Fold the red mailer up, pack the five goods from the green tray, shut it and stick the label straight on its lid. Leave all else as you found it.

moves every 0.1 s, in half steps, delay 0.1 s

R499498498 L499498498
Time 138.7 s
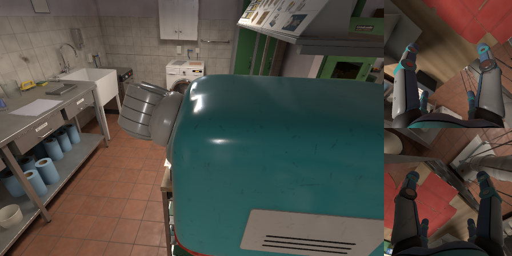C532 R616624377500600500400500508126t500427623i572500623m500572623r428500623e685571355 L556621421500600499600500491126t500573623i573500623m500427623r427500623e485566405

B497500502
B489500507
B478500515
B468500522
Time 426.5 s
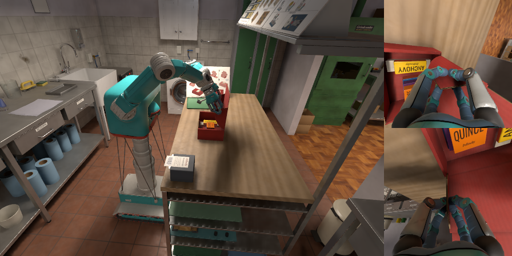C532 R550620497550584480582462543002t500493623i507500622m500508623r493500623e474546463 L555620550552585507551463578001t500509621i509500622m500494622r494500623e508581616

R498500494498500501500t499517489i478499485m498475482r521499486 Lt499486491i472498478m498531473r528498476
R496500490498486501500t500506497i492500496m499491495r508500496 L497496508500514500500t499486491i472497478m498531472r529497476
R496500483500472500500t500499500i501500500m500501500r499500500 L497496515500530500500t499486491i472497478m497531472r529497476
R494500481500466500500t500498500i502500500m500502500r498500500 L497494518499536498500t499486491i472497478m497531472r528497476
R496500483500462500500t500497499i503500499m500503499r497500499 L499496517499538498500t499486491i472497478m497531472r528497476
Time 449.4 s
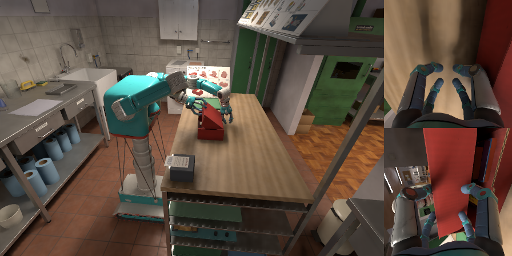C532 R529631530588546492474563574070t500458623i541500623m500542623r459500623e489568474 L575659542523597497425516436030t500521623i522500623m500478623r478500623e512604595

R486524502t500502500e503512519
R487518500
R490516501
R491514502500502503500i498500500m500499499r502500500
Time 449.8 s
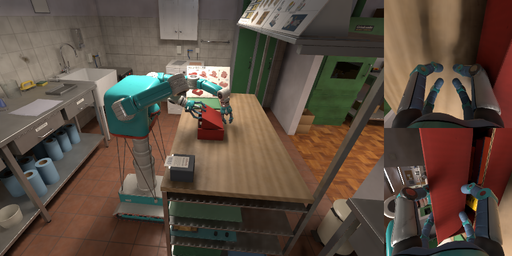C532 R527637530589544492475563573073t500457623i541500623m500543624r458500623e490571477 L575659542523597497425516436030t500522623i522500623m500478623r478500623e512604595

R493506501t500505499i493500499m500492498r507500499
R497500500t500509499i487500498m500485497r513500498
Rt500511498i486500497m500483497r515500497
Rt500507499i493500499m500490499r510500498
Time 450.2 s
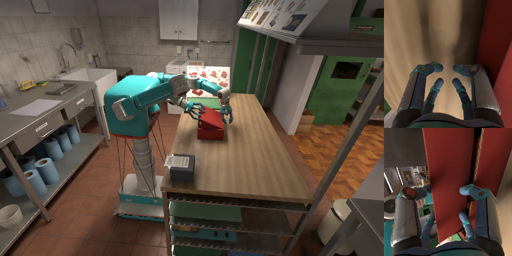C532 R526639530589545491475563573069t500459623i535500622m500541623r460500623e491572478 L575659542523597497425516436030t500522623i522500623m500478623r478500623e512604595

Rt500507499i497500500m500493500r508500499
Rt500504500i501500501m500497501r506500500
R497498500501500502500t500503500i503500501m500499501r503500500
R496498501502500509500t500501500r502500500
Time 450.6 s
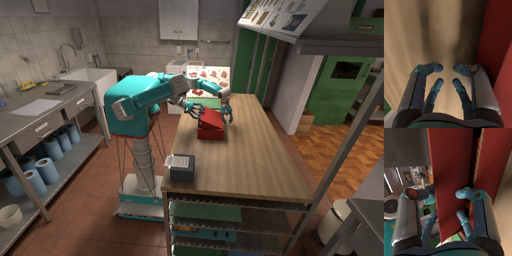C532 R526639530589546491475563573058t500464622i528500621m500535623r465500622e491572477 L575659542523597497425516436030t500522623i522500623m500478623r478500623e512604595

R496496501502500517500i504500501m501500500r501500500
R493494501501500520500t500501500
R493496501503500519500t500501500
R493496501503500519500i502500500r501500500
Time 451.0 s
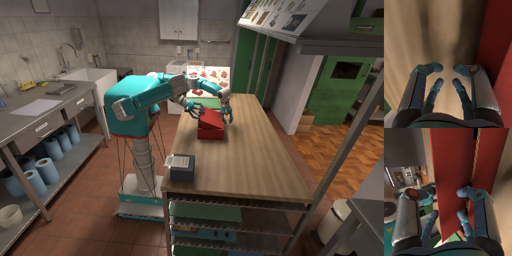C532 R525639530583555492468559574060t500463623i532500622m500537623r464500623e491571474 L575659542523597497425516436030t500522623i522500623m500478623r478500623e512604596

R493496501503500519500t500501500m500499500
R493496501501502520500m500499500
R493496501503500521500 L497496500
R493496501503500521500
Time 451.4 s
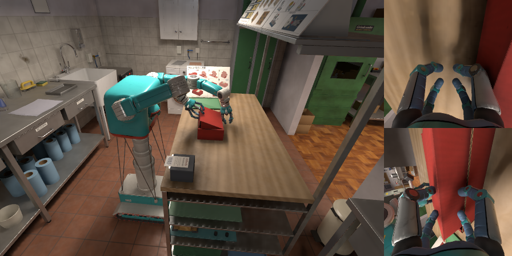C532 R524639530572569493459551575061t500462623i534500623m500537623r464500623e491571469 L575659542524597497425516436030t500522623i522500623m500478623r478500623e512604596

R493498501501500520500
R493498501501500520500
R494498502501500520500
R494502500503500519500
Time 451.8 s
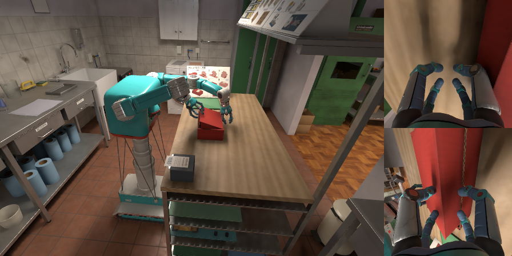C532 R523639531562578494452544576060t500462623i534500623m500537623r463500623e491571466 L575659542524597497425516436031t500522623i522500623m500478623r478500623e512604596

R494506500503500516500
R496508501502500514500
R496508501500500516500
R496506501500500516500 Lt500499500
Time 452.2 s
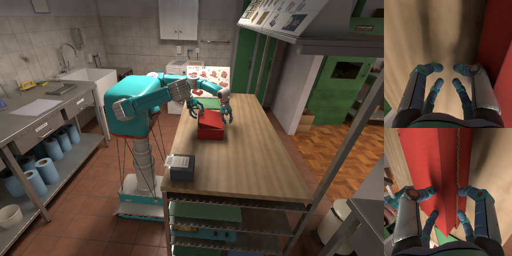C532 R522641531552586496447536577060t500463623i534500623m500537623r463500623e492573464 L575659542524597497425516436031t500522623i522500623m500478623r478500623e512604596

R496510501502500514500t500496500i506500501m500504500r497500500e503508497
R497524500500500516500e506516498
R499530498500500516500m500503500e509524498
R500524497t500498500i504500500m500503500r496500500e506516498
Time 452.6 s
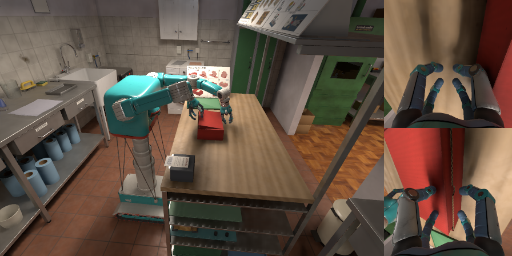C532 R521644531541591496443529577064t500461623i537500623m500539623r462500623e493576463 L575659542524597497425516436030t500521623i522500623m500478623r478500623e512604596

R500516494
R498512494r497500500
R499510496r498500500
R500506497
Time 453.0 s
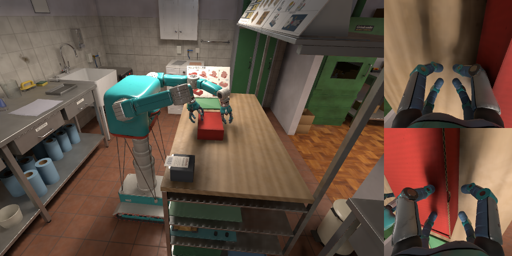C532 R521649530538593497442526577068t500459623i541500623m500541623r458500623e494579463 L575659542524597497425516436030t500521623i522500623m500478623r478500623e512604596

hold
Rr500500501 Lt500501500
hold
R500488497497498500500 L500480500t500497500i497500500m500503500r503500500
R500452497492494494500 L499440498t500494498i492500497m500508497r508500497
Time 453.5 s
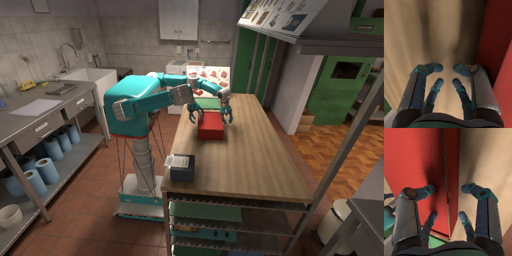C532 R521649530538592497442527577069t500459623i541500623m500541623r458500623e494579463 L575659542524597497425516436030t500522623i522500623m500478623r478500623e512604596

R500418494488490486500r501500500 L496404501500498500500t500487494i482500491m500519491r518500491
R506412476486490483500 L490398506497492503500t500481489i473500483m500528483r527500483
R519422457487490485500 L485408510494484508500t500503502i503500502m500497502r497500502
R531438444487490485500r501500500 L481418514491476511500t500500501i499500501m500502500r501500501
